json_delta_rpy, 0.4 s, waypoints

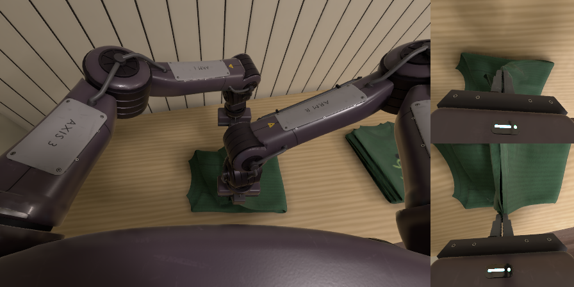R 286 -65 160, 0 -1 -100, 0 -100 1, 3. L 531 -68 159, 0 -1 -100, 0 -100 1, 3. Base. Head 0 58. Camera 126 -2 736, 53 0 -85, 0 -100 0

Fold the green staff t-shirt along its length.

{"right": {"position": {"x": 0.3, "y": 23.3, "z": -3.1}, "rotation": {"roll": 0.4, "pitch": -0.1, "yaw": 0.0}, "grip": 0.02}, "left": {"position": {"x": 0.1, "y": 20.9, "z": -2.7}, "rotation": {"roll": 0.6, "pitch": 0.0, "yaw": 0.0}, "grip": 0.00}, "base": {"forward": 0.0, "left": 0.3, "turn_left": 0.0}, "head": {"pan": -0.1, "tilt": -0.1}}
